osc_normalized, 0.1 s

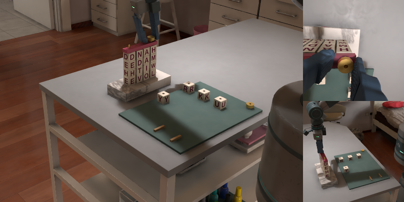R 736 -23 184, -1 -19 -98, -9 -98 19, 33. Base. Camera -387 827 679, 70 -53 -47, -59 -81 2

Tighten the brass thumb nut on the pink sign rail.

[0.000, 0.000, 0.000, 0.000, 0.000, 0.000, 0.68, 0.000, 0.000, 0.000]
